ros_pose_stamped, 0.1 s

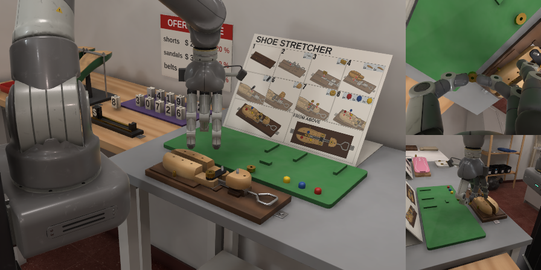R 503 189 89, 0 0 -100, -59 -80 0, 14, tips 0 -21 158, 30 96 175, 0 16 160, -30 96 176. Camera -159 -745 547, 53 75 -39, 82 -57 1
pose: {position: {x: 0.5029, y: 0.1893, z: 0.0889}, orientation: {x: 0.950, y: -0.313, z: 0.001, w: 0.001}}
gripper: {position: 0.0135}
thumb: {thumb_x: 0.0000, thumb_y: -0.0209, thumb_z: 0.1581}
index: {index_x: 0.0303, index_y: 0.0960, index_z: 0.1755}
middle: {middle_x: 0.0000, middle_y: 0.0159, middle_z: 0.1602}
ring: {ring_x: -0.0303, ring_y: 0.0965, ring_z: 0.1756}

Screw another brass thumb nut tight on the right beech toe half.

pose: {position: {x: 0.4963, y: 0.1710, z: 0.0899}, orientation: {x: 0.992, y: -0.122, z: 0.001, w: 0.001}}
gripper: {position: 0.0001}
thumb: {thumb_x: 0.0000, thumb_y: -0.0165, thumb_z: 0.1558}
index: {index_x: 0.0303, index_y: 0.0960, index_z: 0.1753}
middle: {middle_x: 0.0000, middle_y: 0.0085, middle_z: 0.1566}
ring: {ring_x: -0.0303, ring_y: 0.0955, ring_z: 0.1760}
